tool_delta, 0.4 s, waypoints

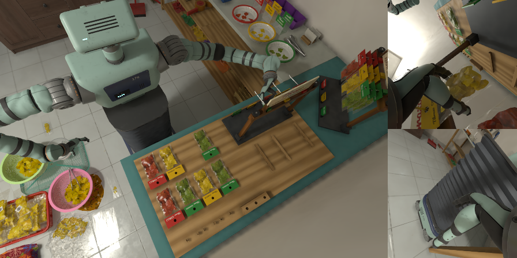R -595 1053 343, 0 100 -1, 49 1 87, 81, tips 13 -10 103, 18 89 104, 3 90 105. L 411 768 483, 50 21 -84, 86 1 51, 76, tips 13 5 104, 18 -85 105, 4 -81 105. Base. Camera 1749, 4 91 41, 100 -4 0

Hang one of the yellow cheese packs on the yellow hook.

R501500501500500500500 L501500502500500500485t500492502i500505501m500502500 B500500500
